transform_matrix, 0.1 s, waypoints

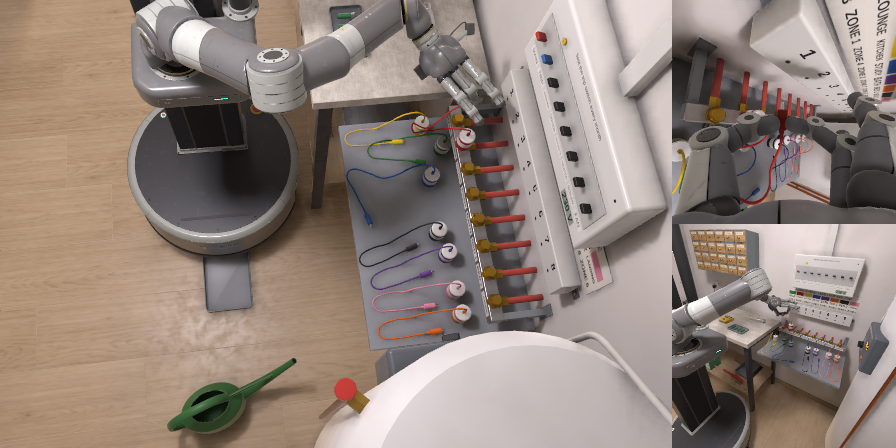R 253 678 257, 60 60 -53, 64 4 77, 6, tips 0 -17 159, 30 92 177, 0 12 161, -30 91 177. Base. Camera 955 190 1597, -30 9 -95, 11 99 6
matrix: -0.483 0.640 0.598 0.253 0.800 0.044 0.598 0.678 0.357 0.767 -0.533 0.257; gripper: 0.006; thumb: 0.000 -0.017 0.159; index: 0.030 0.092 0.177; middle: 0.000 0.012 0.161; ring: -0.030 0.091 0.177
base: 0.000 0.000 0.000

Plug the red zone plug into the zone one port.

matrix: -0.482 0.640 0.598 0.252 0.800 0.044 0.598 0.706 0.357 0.767 -0.533 0.259; gripper: 0.000; thumb: 0.000 -0.006 0.151; index: 0.030 0.094 0.177; middle: 0.000 -0.004 0.152; ring: -0.030 0.094 0.177
